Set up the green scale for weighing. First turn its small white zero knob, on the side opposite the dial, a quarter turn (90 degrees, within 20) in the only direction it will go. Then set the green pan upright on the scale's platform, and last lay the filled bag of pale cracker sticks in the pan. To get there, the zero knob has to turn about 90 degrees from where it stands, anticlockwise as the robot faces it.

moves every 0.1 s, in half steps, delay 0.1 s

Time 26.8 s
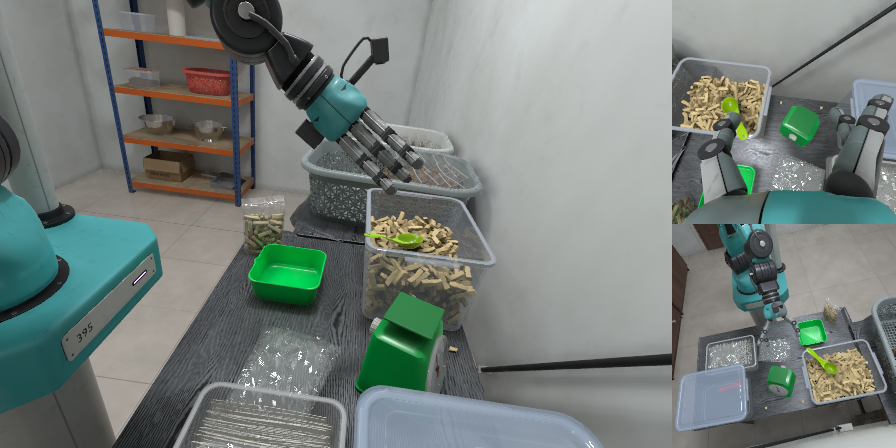C528 R525536358579562501503497400091t500448622i519584610m500553623r481584610

R472600501524522511500t500507500m500491500
R479598497525524509500t500506500m500489500
R487594495524526506500t500506500m500489500
R493586492525526505500t500506500m500489500
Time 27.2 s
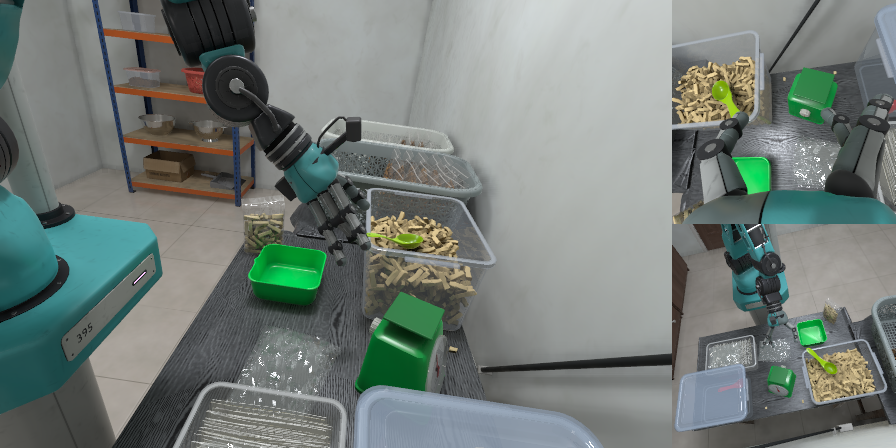C528 R519558358574567499485515402072t500455622i519584610m500543623r481584610

R500580491526526503500t500506500m500489500
R507574488525526500500t500507500m500489500
R512566486526526498500t500507500m500495500
R515556485525524496500t500507500m500495500
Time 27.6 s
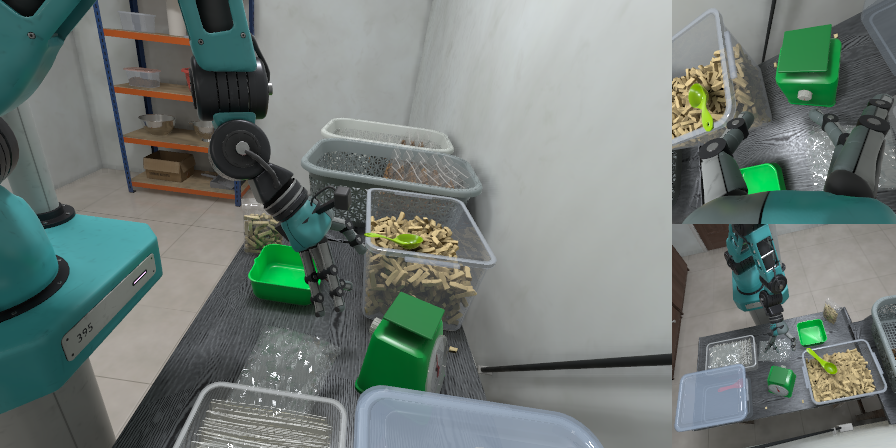C528 R519575355573569498466533412054t500462622i519585610m500530623r481585610

R517548486522522494500t500507500
R516536488518518496500t500503500
R514524492514512496500t500504499
R509514496508506498500t500504499m500494499
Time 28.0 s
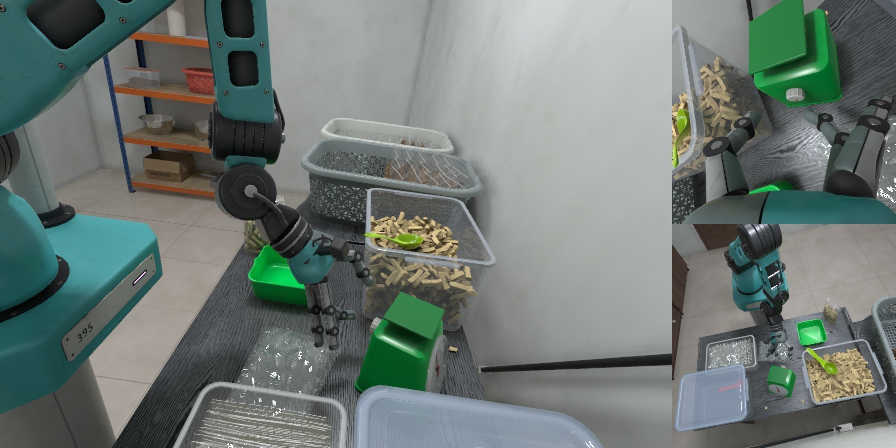C528 R523585352575566497455548425044t500468622i519585610m500527623r481585610

R503508499503502499500t500510498i500499500m500486496r500499500
Rt500501500i500502498m500501500r500502498
Rt500501500i500503497r500503497
Ri500502498r500502498
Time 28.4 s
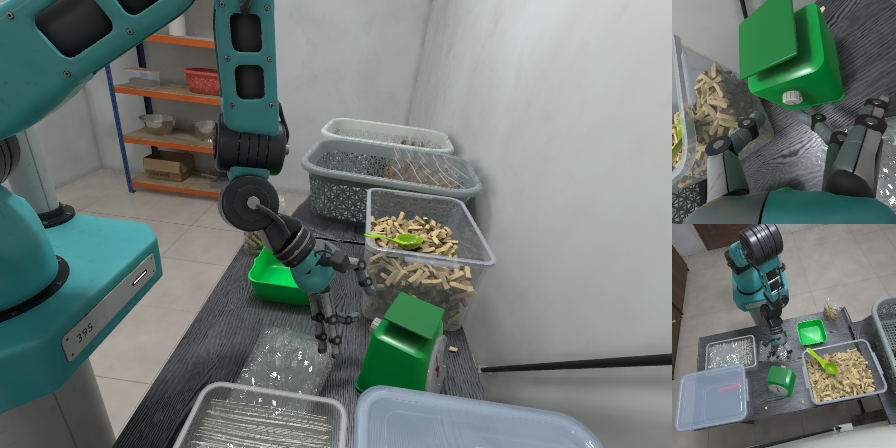C528 R524586352575566498454550426034t500473621i519583611m500521622r481583611

Ri500502498r500502498
hold
Ri500502498r500502498
hold
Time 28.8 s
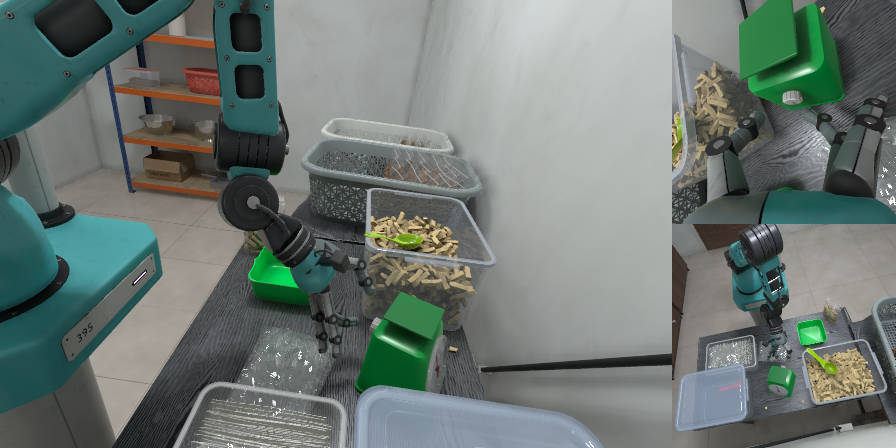C528 R524586352575566498454549426039t500472621i519582612m500526623r481582612

Ri500502498r500502498
R503502499501500498500i500502498r500505496
R506510497506502497500i500502498
R509520496509504496500
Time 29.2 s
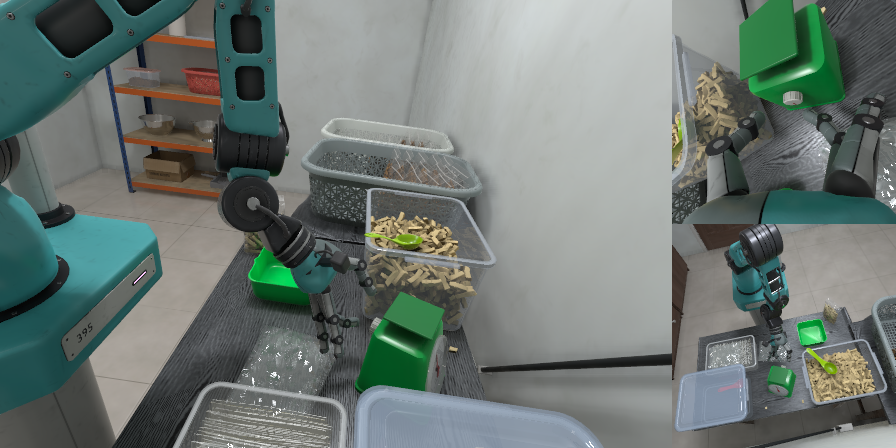C528 R525587352576565499454553428039t500472621i519580614m500526623r481584610

R508526498512502495500
R508526498515500494500i500504497
R513520493514502492500
R514512492509502491500
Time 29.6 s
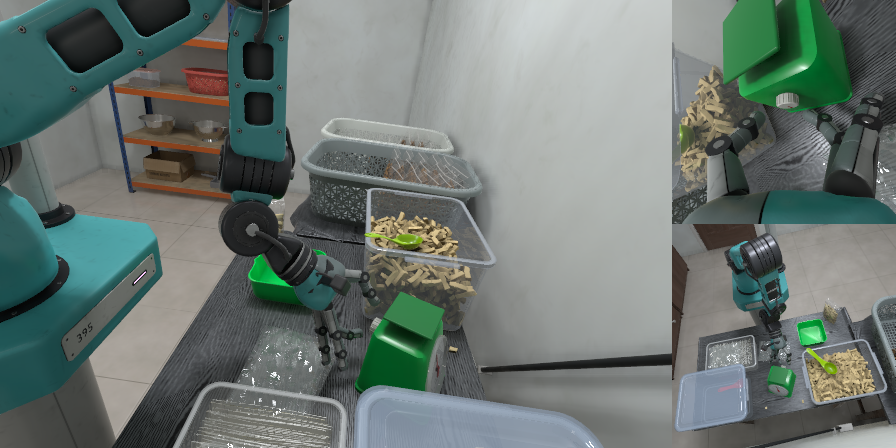C528 R527592351579561503456560434039t500472621i519582612m500526623r481586609

R513506493507502492500i500503497
R508504493i500503497
R504502497i500503497
hold
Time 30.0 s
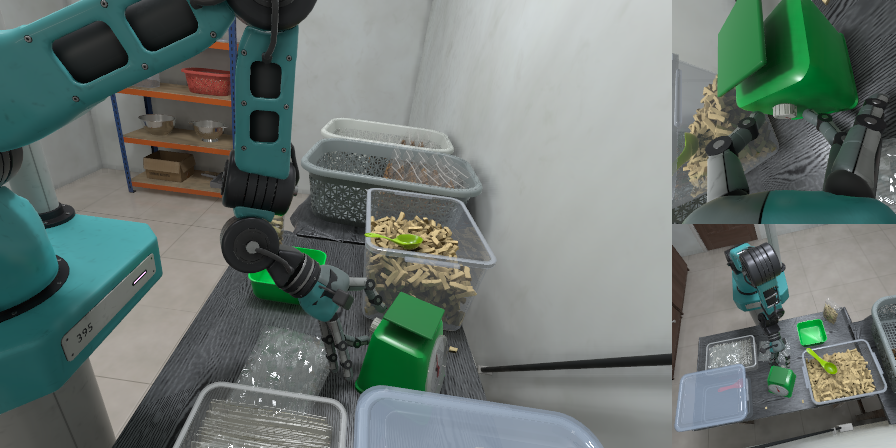C528 R529592350581558504457564436039t500472621i519583612m500526623r481586609

R500500500
Rt500502500m500497500
Rt500505500m500495500
Rm500495500
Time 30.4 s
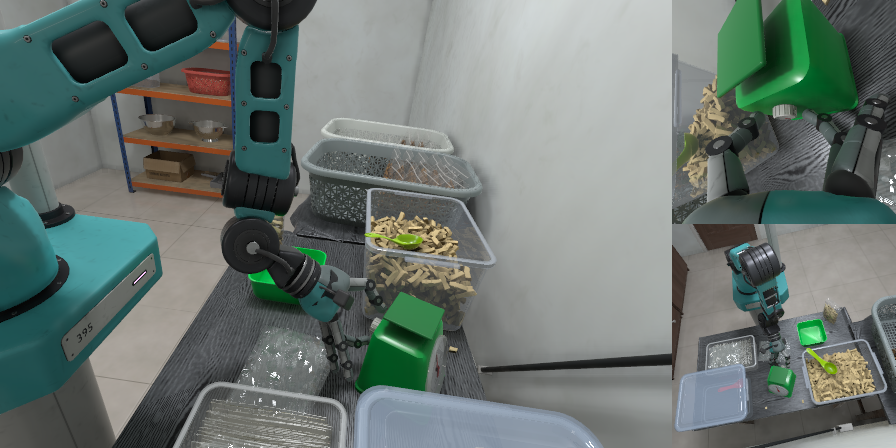C528 R529592350581559504457564436036t500474621i519583611m500524623r481586609

Rt500505500m500495500
Rt500505500m500495500
Rt500504500m500495500
Rt500504500m500495500
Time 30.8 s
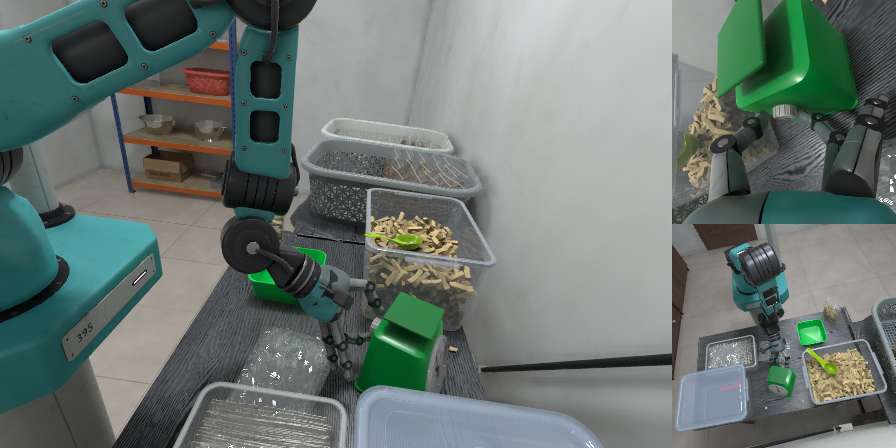C528 R529592350581559504457564436024t500479621i519583611m500518623r481586609

Rt500504500m500495500
Rt500504500m500500499
Rt500504500m500501499
Rt500501500m500497499
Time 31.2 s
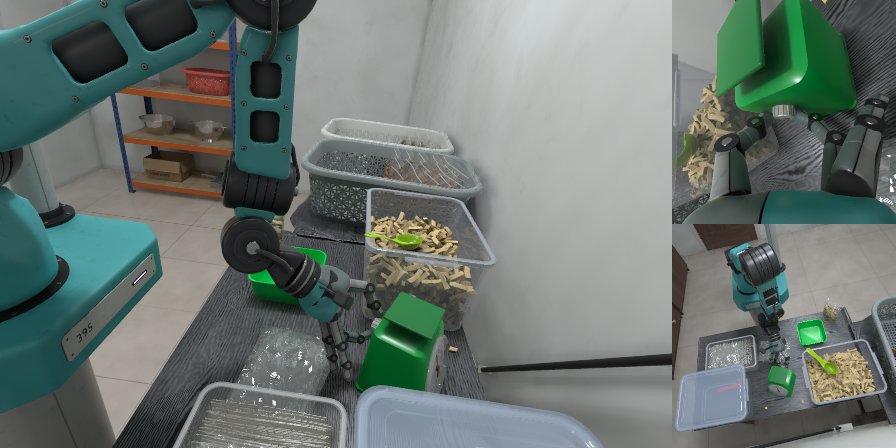C528 R529592350581559504457564436021t500482622i519583611m500518623r481586609

Rt500503499i500502498m500491498r500499500
Rt500506498i500499500m500486496r500497502
Rt500508497i500497503m500485495r500494505
Ri500496503r500495504
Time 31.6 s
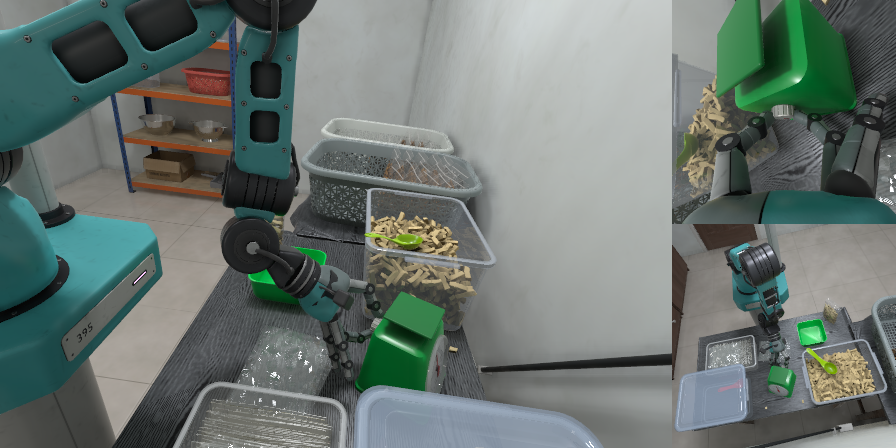C528 R529593350581559504457564436017t500483622i519580614m500515623r481580613

Rt500509497i500496503r500496503
R500500500i500496503r500497502
Ri500496503
hold
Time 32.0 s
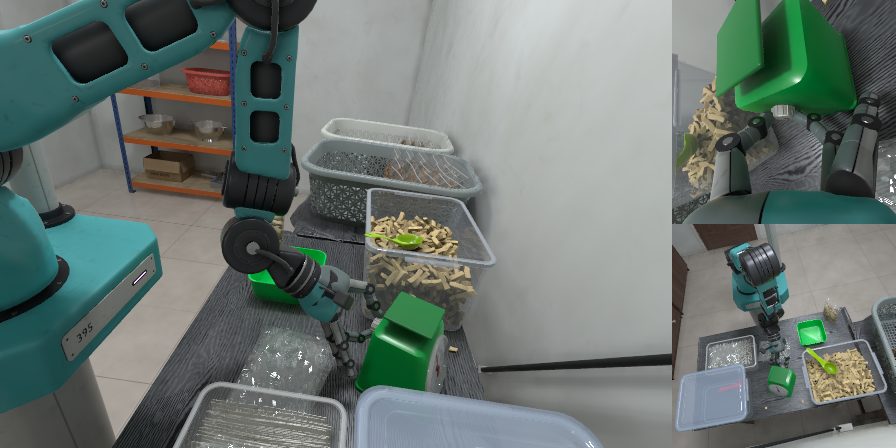C528 R529593350581559504457564436017t500483621i519575617m500515623r481574618

hold
hold
hold
Rr500501499
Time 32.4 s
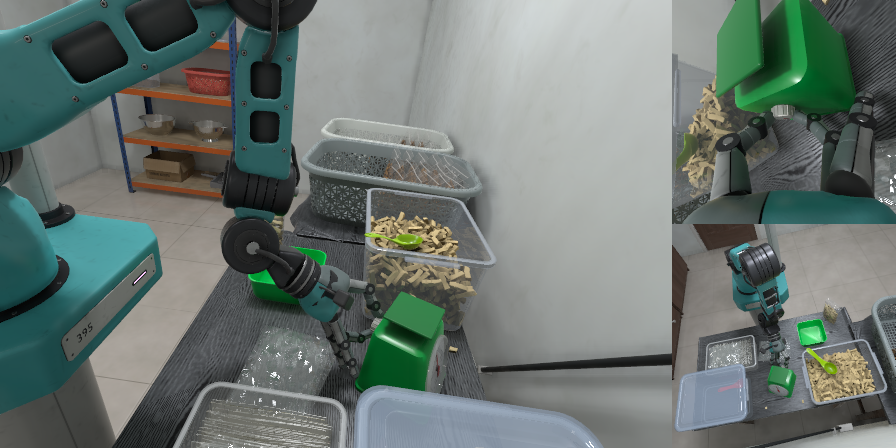C528 R529593350581559504457564436017t500483621i519574618m500515623r481573619

R500500500496500503500
R502500501487500507500
R501500503474500513500
R503498504461500517500
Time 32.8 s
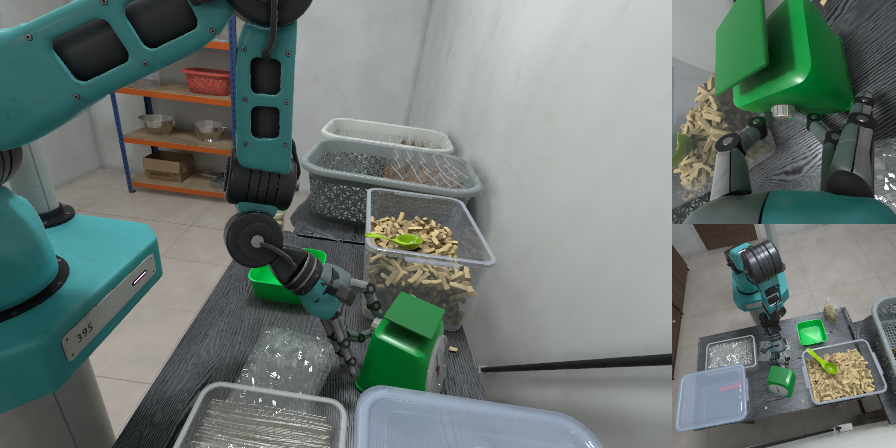C528 R529593350578563498454555430017t500483621i519574618m500515623r481570620

R503500504451500519500
R502500505444502515500
R502502505437502511500
R502502505432502504500
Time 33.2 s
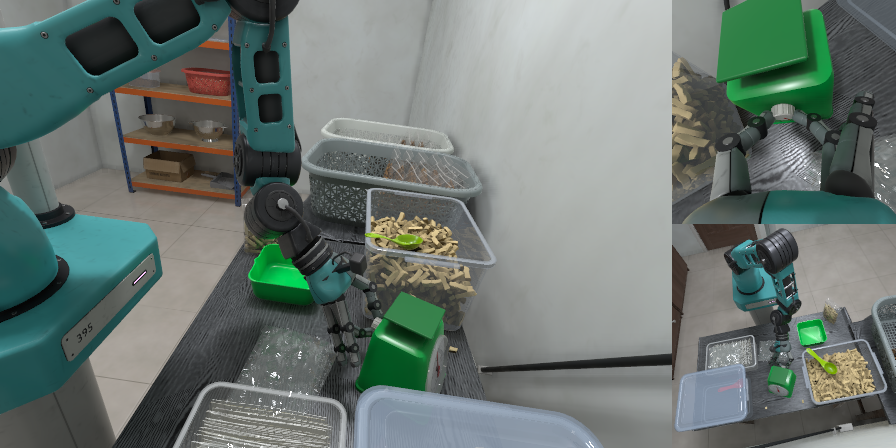C528 R529593350570565471450517415017t500483621i519574618m500515623r481570621

R500504504429498496500
R499506506426494489500
R499506506426488489500
R498504504429484496500
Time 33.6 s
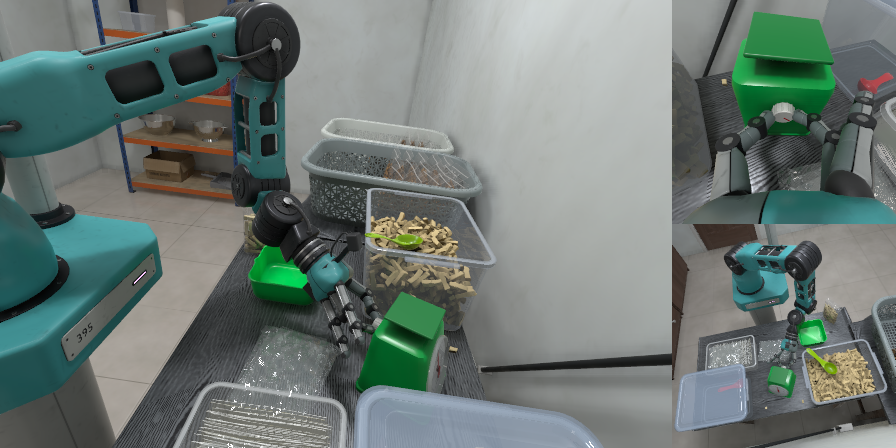C528 R529593351575538446453473416017t500483621i519574618m500515623r481570621

R499504502437486507500
R499502502448490519500
R500502500460492524500
R500500500471492520500
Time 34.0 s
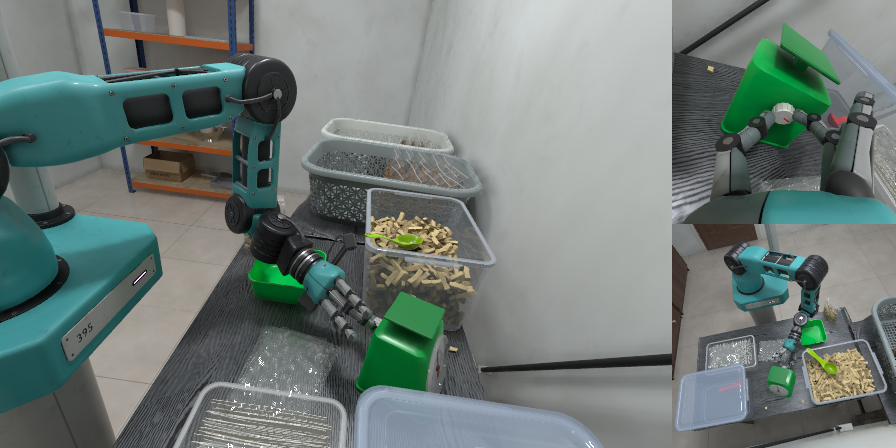C528 R529593351577524441468434432017t500483621i519574618m500515623r481570621

R500500500483492514500t500507498m500488496
hold
R500500500499498502500t500504499i500501499m500493498r500505497
Ri500502498m500494498r500507496
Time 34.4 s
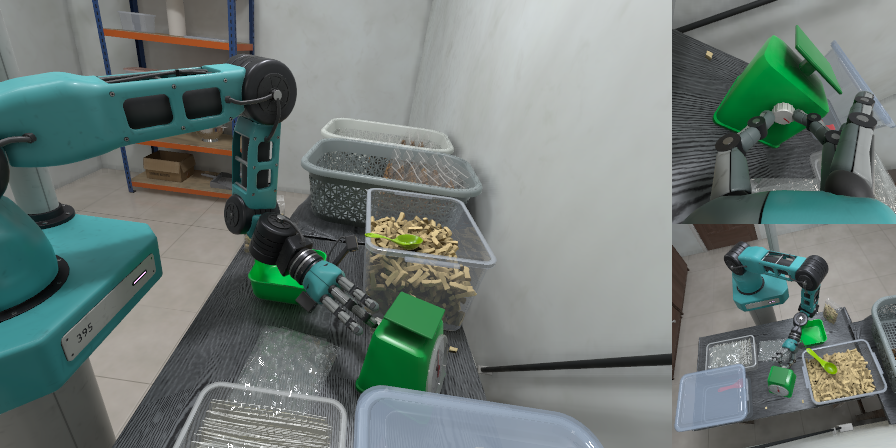C528 R529593351577525442473430434018t500482622i519574618m500515623r481571620

Ri500504497r500507495
Rr500506496
Rt500503499i500504498m500495499r500504497
Rt500501500i500501500m500498500r500501500
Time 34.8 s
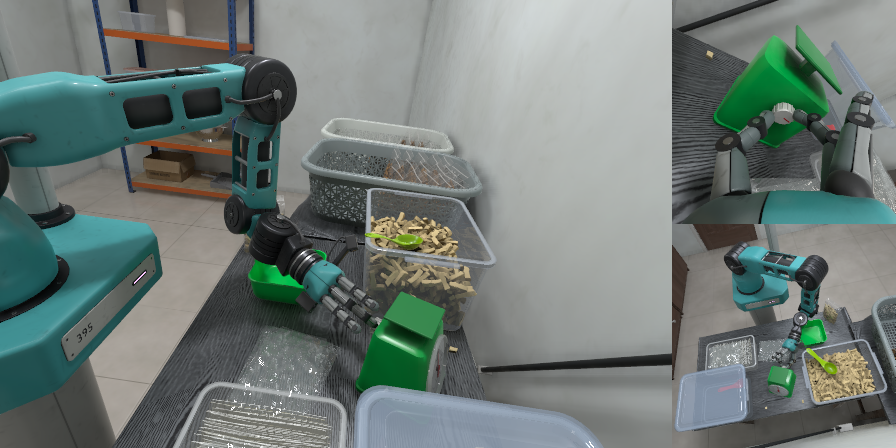C528 R529593351577525442473430434018t500482622i519575618m500515623r481576617

Rt500499500i500498501m500501500r500498502
hold
Rt500499500
Rt500499500m500501500
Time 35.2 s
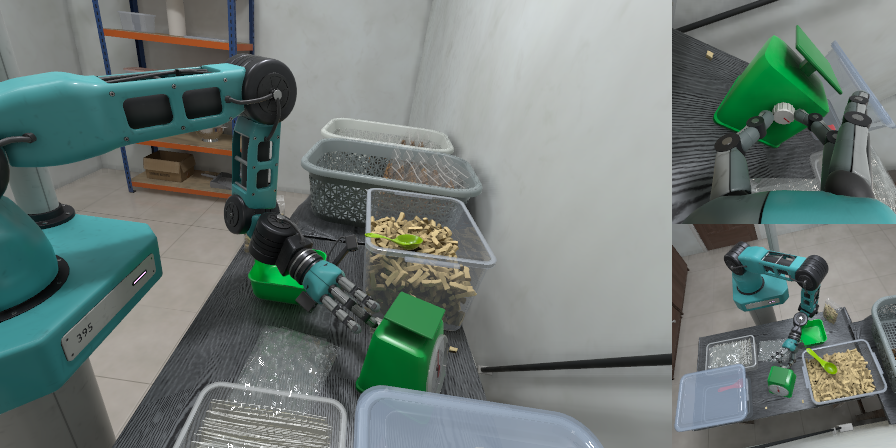C528 R529593351578525442473430434021t500481622i519570621m500517623r481574618

Rt500497500i500504498m500503500
Rt500495500i500506496m500506500r500504497
Ri500510493m500505500r500508494
Ri500511492m500503500r500509493
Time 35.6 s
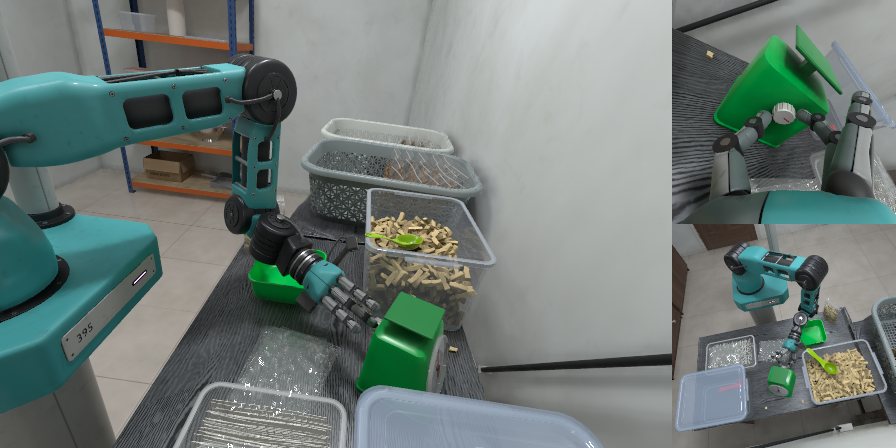C528 R529593351578525442473430434030t500477622i519576617m500522623r481579615

Ri500511492r500508494
Rr500506496
Ri500504496
R493500505500502500500t500498500m500502500r500501499
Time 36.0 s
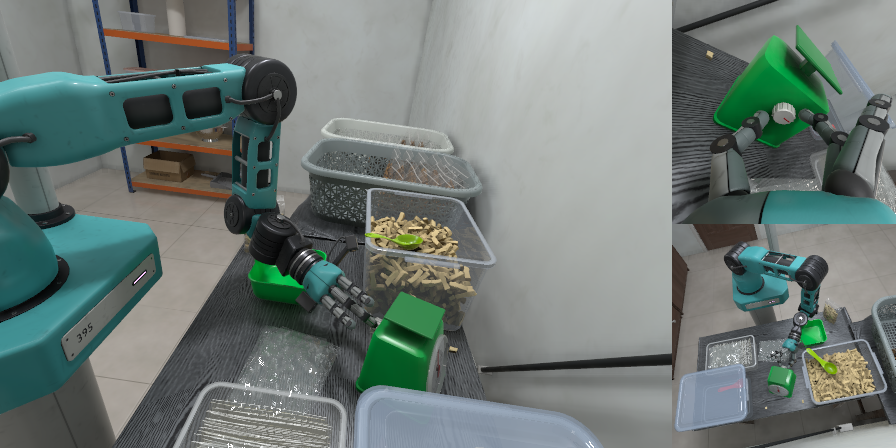C528 R529593351578525442473430434031t500476622i519584611m500522623r481585610

R485498510499504497500t500500499i500503497m500501500r500501499
R482492513504506493500t500496500i500503497m500504500r500502498
R477488513507506492500t500499500m500501500
R479486514509504491500t500496500m500504500
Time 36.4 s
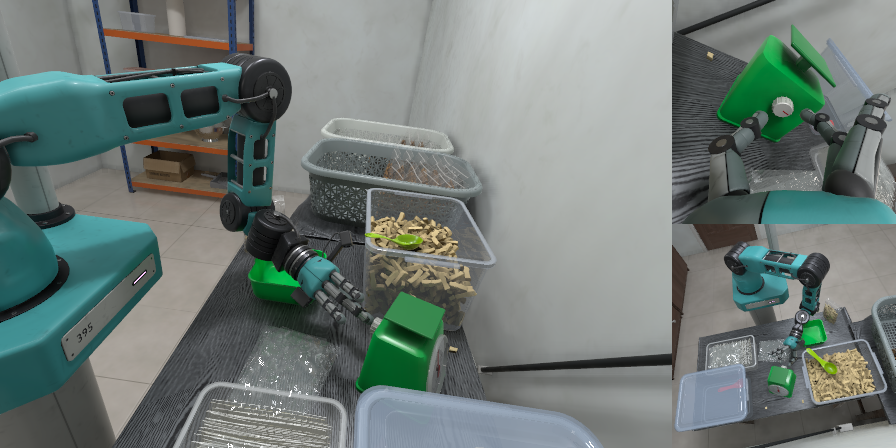C528 R524591354576523440467433433036t500474622i519583612m500525623r481584610

R483486511512502491500t500496500m500504500
R490492506510502494500
hold
R500500500501500498500
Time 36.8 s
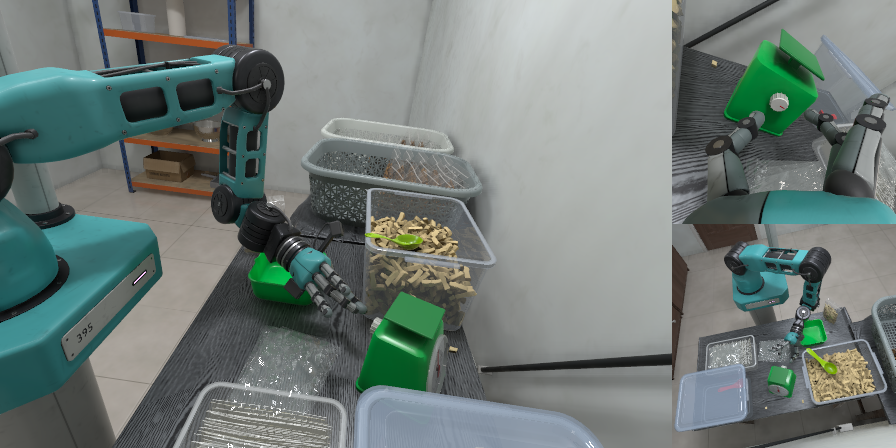C528 R522590355577524440464439430043t500471622i519583612m500528623r481584610

hold
hold
hold
hold
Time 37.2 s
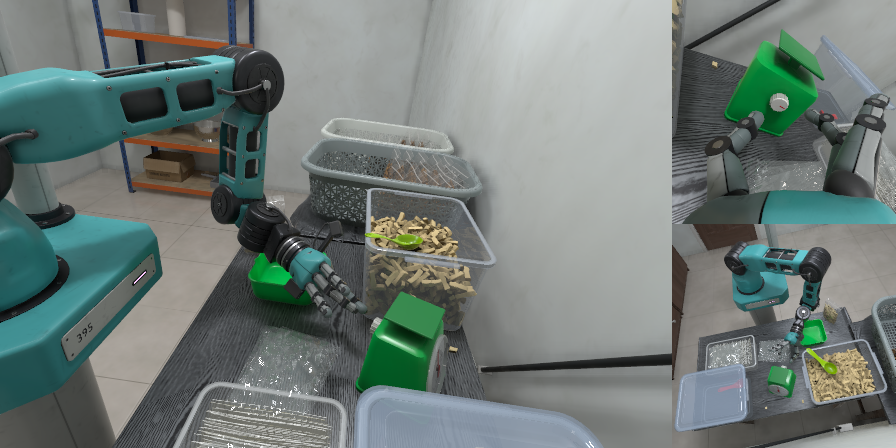C528 R522590355577523440464439430043t500471622i519583612m500528623r481584610

hold
hold
hold
hold
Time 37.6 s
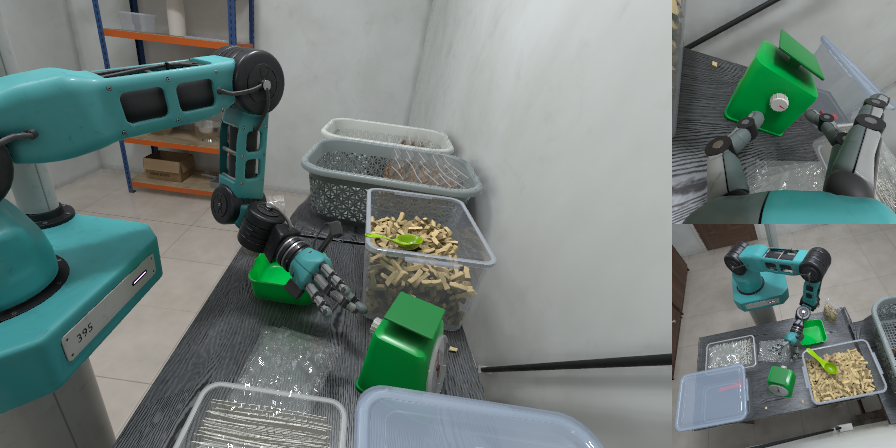C528 R522590355577523440464439430043t500471622i519583612m500528623r481584610

hold
hold
hold
hold
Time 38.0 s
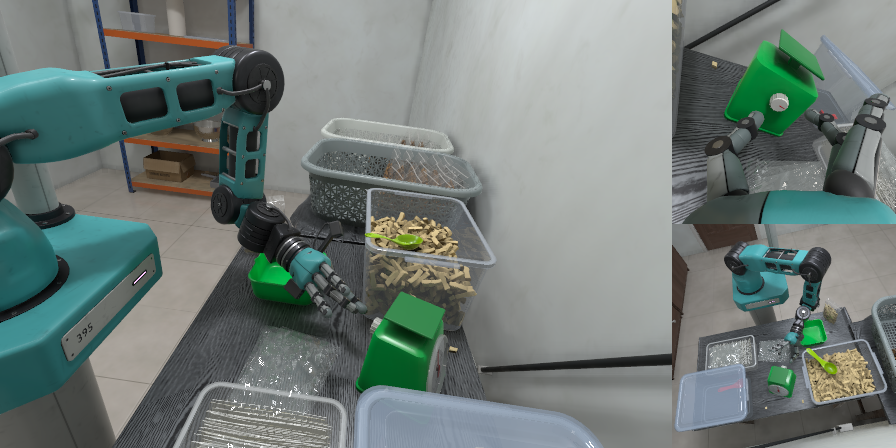C528 R522590355577523440464439430043t500471622i519583612m500528623r481584610

Rt500498501i500502498m500502500r500501499
Rt500489503i500497502m500510502r500496503
Rt500477503i500491506m500520502r500487509
Rt500471500i500485509m500529500r500485510
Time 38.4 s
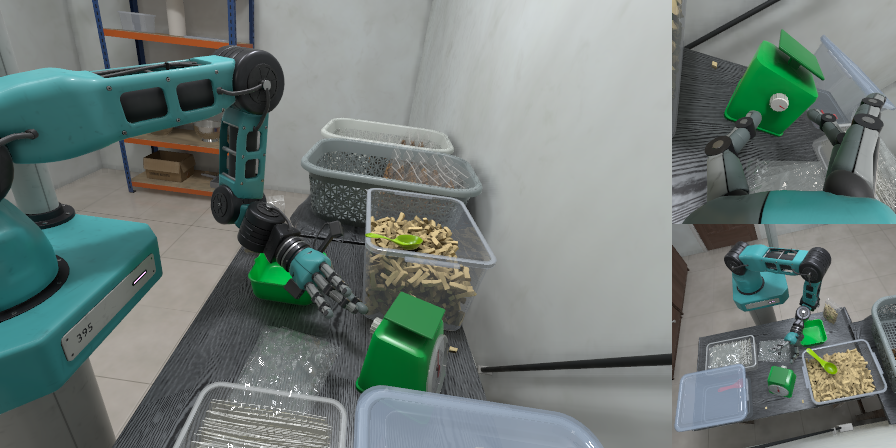C528 R522590355577523440464439430062t500461625i519577616m500538625r481578615

Ri500489506m500522499r500485508
Rm500515497r500492503
Rt500491497m500507498r500497500
Rr500501498
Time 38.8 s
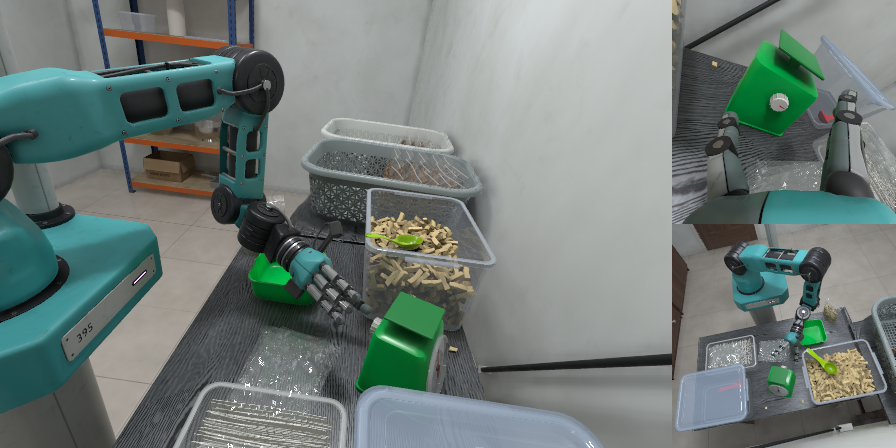C528 R522590355577523440464439430106t500440623i519562625m500561624r481560626

Rr500503497
Rr500504497
R498498499t500501500i500500499m500499500r500501498
R491490504507500508500t500502500i500500498
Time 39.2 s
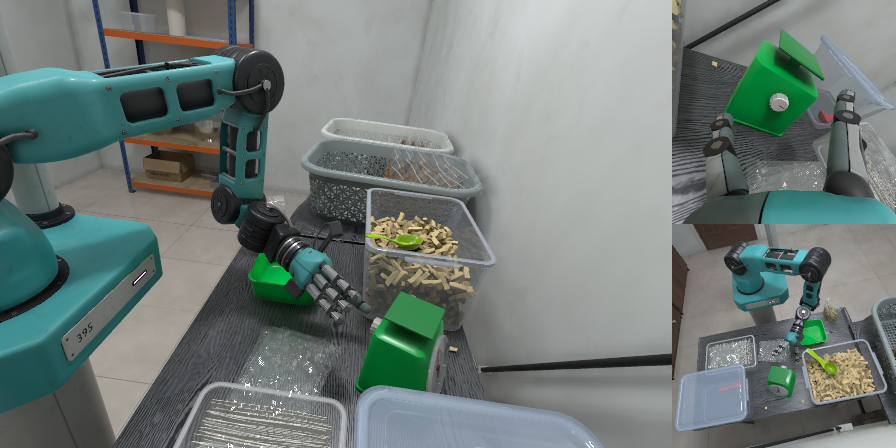C528 R522589355577523440464439430106t500437622i519561625m500562623r481561624

R482480513514498519500t500504502i500499499m500498501r500499500
R470472518524498527500t500500499i500502498m500499500r500500499
R463470521531498531500t500503499i500499498m500496499r500497499
R460472524537496532500t500506499i500495498m500493499r500494499
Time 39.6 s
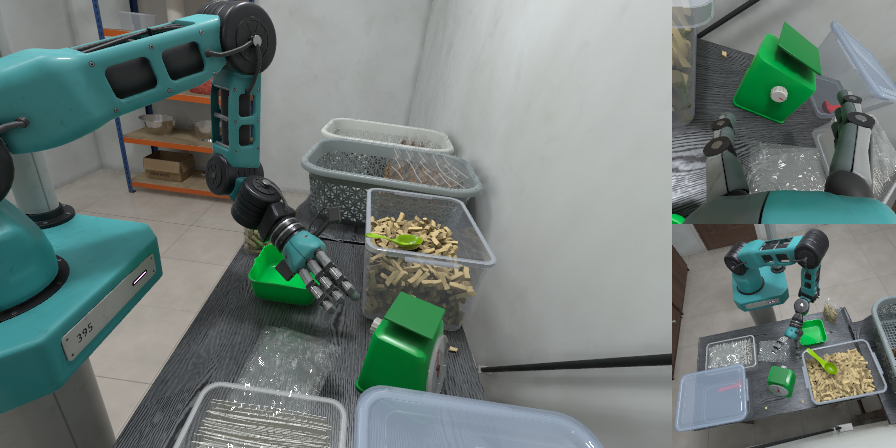C528 R516585359571546447475446420105t500440622i519560624m500559624r481559623

R457476524542496532500t500509500i500491499m500491500r500492500
R454482525544496531500t500510500i500490500m500490500r500490500
R454490525544496531500t500509500i500490500m500490500r500490500
R453498524544496531500t500507500i500489500m500489500r500489500
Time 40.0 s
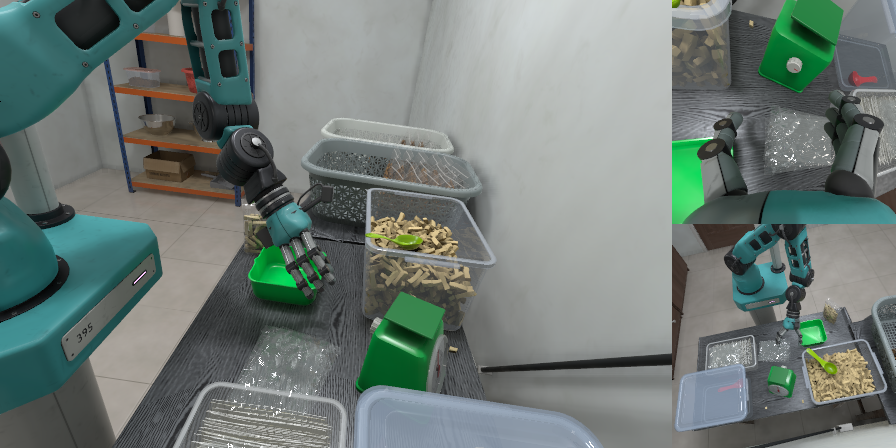C528 R505581365557578473489474404080t500451622i519547623m500546623r481547623

R452504526545496529500t500506500i500489500m500489500r500489500
R451514528545498529500t500506500i500489500m500489500r500488500
R453522527544498531500t500507499i500489500m500488500r500488500
R457526524541500529500t500508499i500488500m500488500r500488500
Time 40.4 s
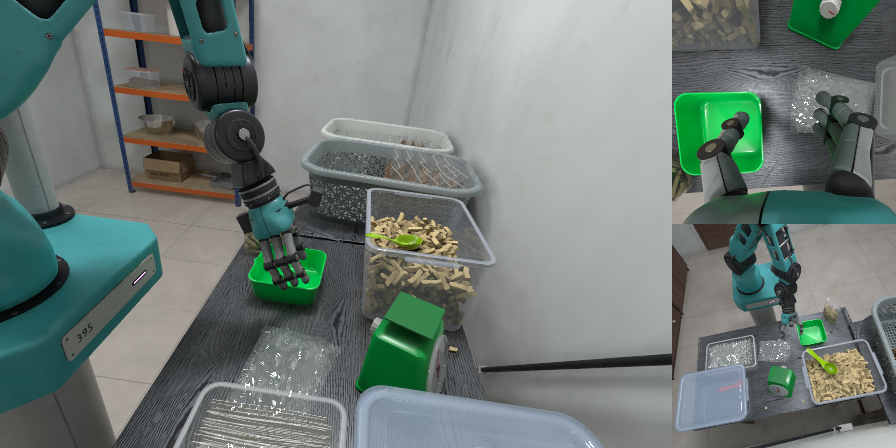C528 R494585372538593502493505400061t500457622i519534623m500533623r481533623

R463528521536502526500t500509500i500489500m500494500r500490500
R471526516528502520500t500509500i500495500m500495500r500495500
R480522512519502515500t500510500i500496500m500496500r500496500
R490514506511502508500t500510500r500498500
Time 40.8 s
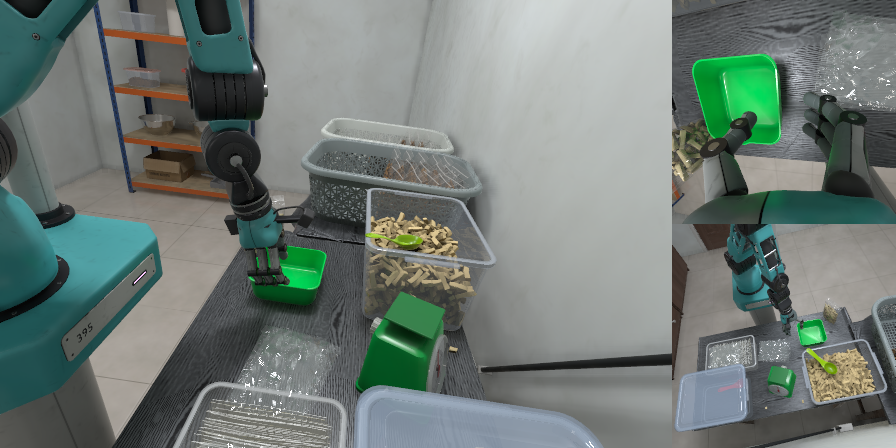C528 R488589375526595518490521403047t500466622i519526623m500527623r481526623

Rt500501500i500497500r500498500
Rt500504499i500496499m500496499r500496499
Rt500503500i500500499m500499500r500499500
R500502500t500502500i500499500m500499500r500499500
R501520507m500499500
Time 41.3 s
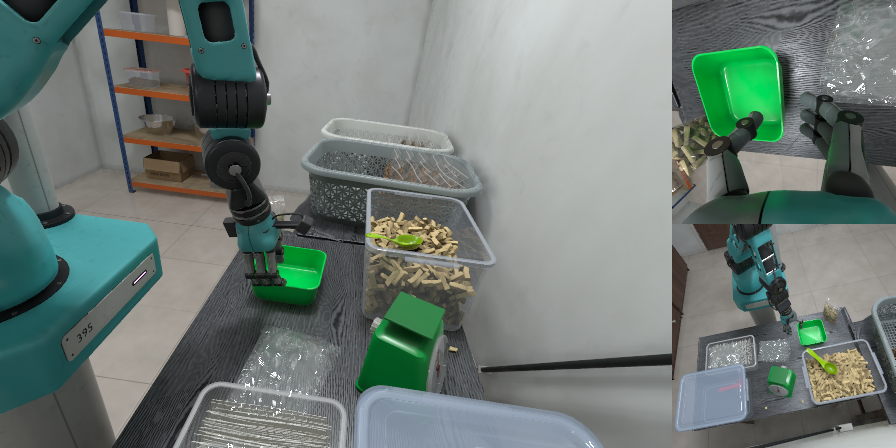C528 R487590376525595520490523403038t500471622i519524623m500524623r481523623

R503540515t500503500i500496500m500496500r500496500
R505550516t500505500i500495500m500495500r500495500
R507548513t500506500i500495500m500495500r500495500
R509540509t500508500i500495500m500495500r500495500
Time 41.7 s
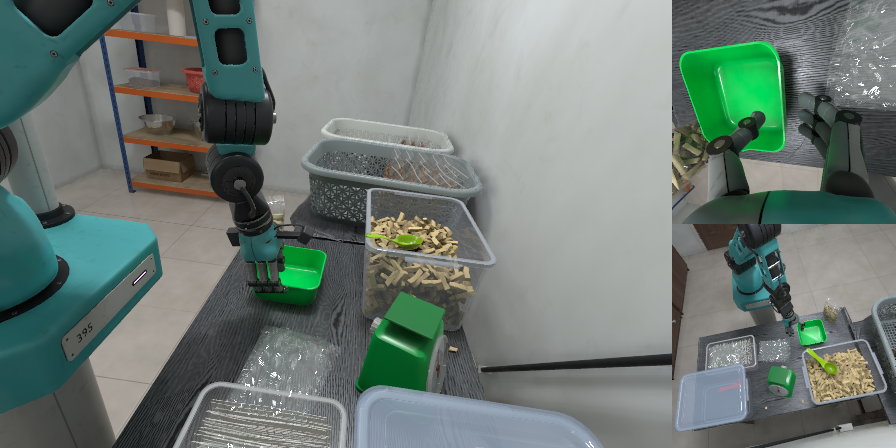C528 R488598378525595519490523403031t500474622i519520623m500520623r481520623

R508530507t500505500i500495500m500495500r500495500
R504518505t500505500
Rt500502500i500499500m500499500r500499500
Rt500508498i500496499m500496499r500496499
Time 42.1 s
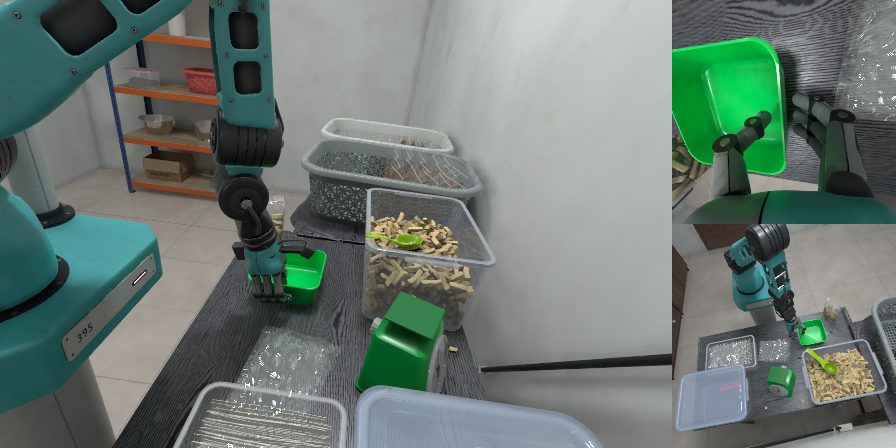C528 R490604380525595519490523403020t500480622i519515623m500515623r481515623

Rt500501500i500499500m500499500r500499500
Rt500504500i500496500m500496500r500496500
Rt500504500i500496500m500496500r500496500
Ri500496500m500495500r500496500
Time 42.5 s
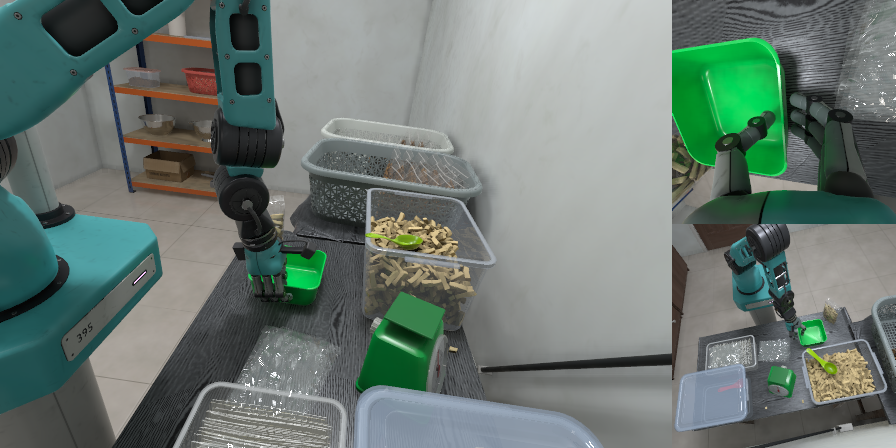C528 R490604380525595519490523403013t500484622i519512623m500512623r481512623

Rt500505500i500496500m500495500r500495500
Rt500504500i500496500m500495500r500496500
Rt500504500i500496500m500495500r500495500
Rt500504500i500495500m500495500r500495500
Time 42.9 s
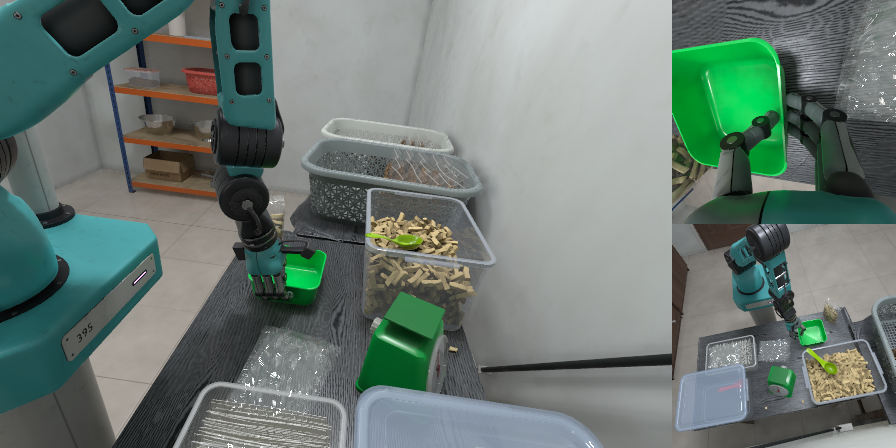C528 R490604380525595519490523403004t500489621i519508623m500507623r481508623

Rt500504500i500495500
Rt500503499i500499499m500498499r500498499
Rt500511494i500496497m500494497r500495497
Rt500519489i500492495m500490495r500491495
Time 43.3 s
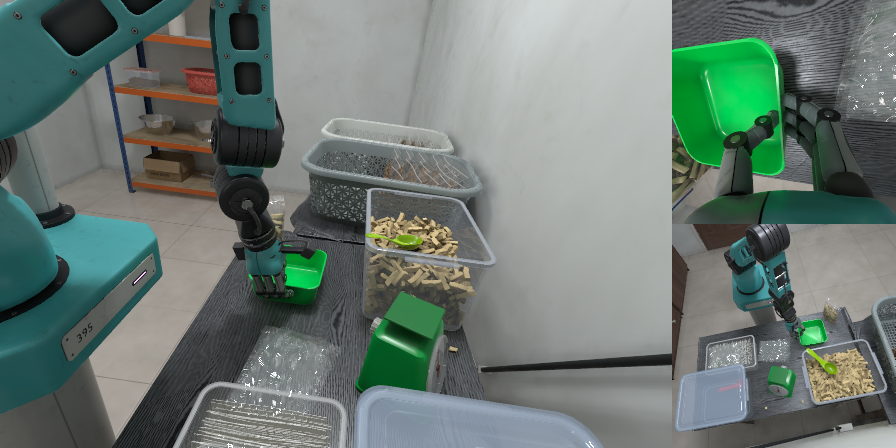C528 R490604380525595519490523403000t500490622i519505623m500505623r481505623

Rt500520488i500491495m500489494r500490494
Ri500490496m500489494r500489495
hold
Rm500489495r500490496
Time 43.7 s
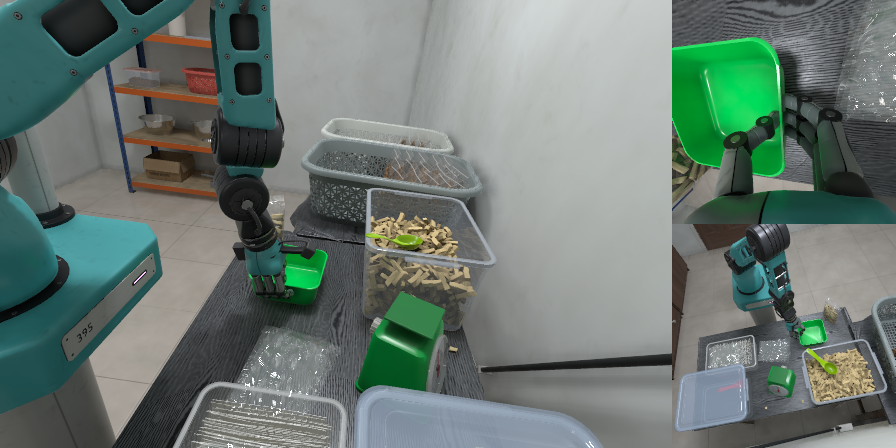C528 R490604380525595519490523403000t500492621i519504622m500504623r481504622

hold
hold
hold
hold
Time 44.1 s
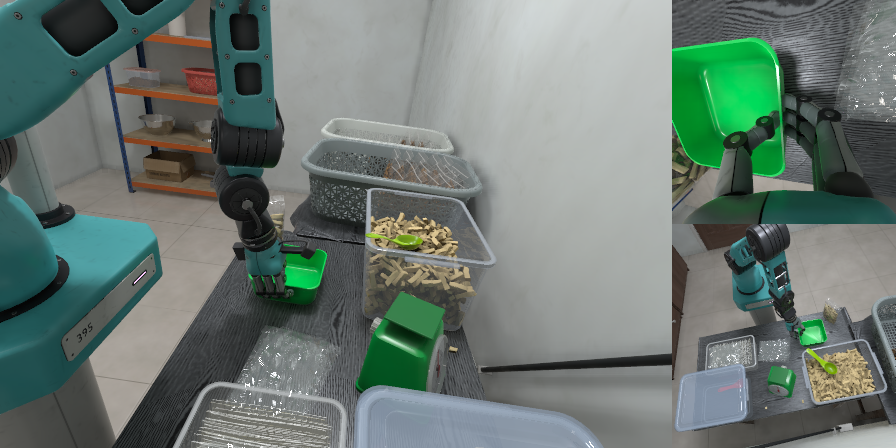C528 R490604380525595519490523403000t500492621i519504622m500504623r481504623

R500496500
R500474500
R499448497
R492426489500506500500
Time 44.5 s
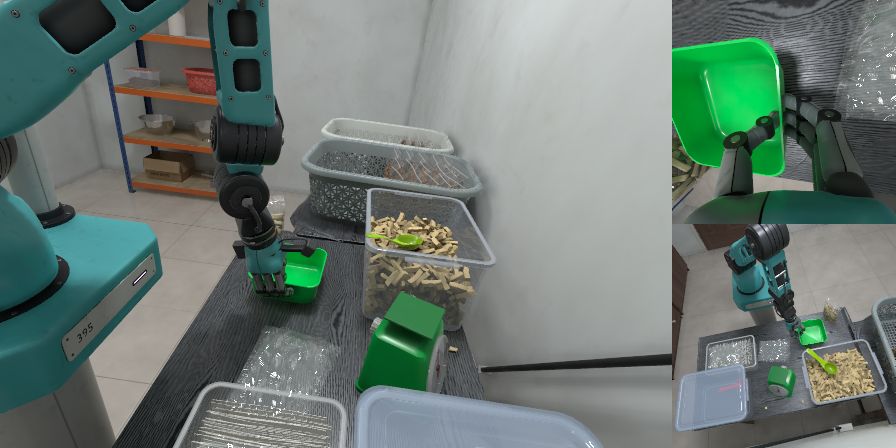C528 R490600380525595519490523403000t500492621i519504622m500504623r481504623

R486412479499510502500
R480406471499514502500
R476406464500518500500
R476404461500520500500
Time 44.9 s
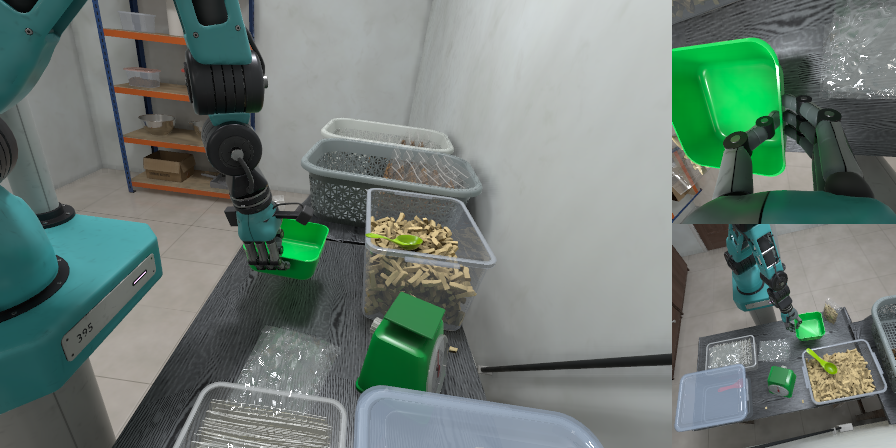C528 R486580374527595517481522404000t500492621i519504622m500504623r481504623

R476404460500520500500
R485408453500520500500
R499418447500520500500
R534450443500516500500
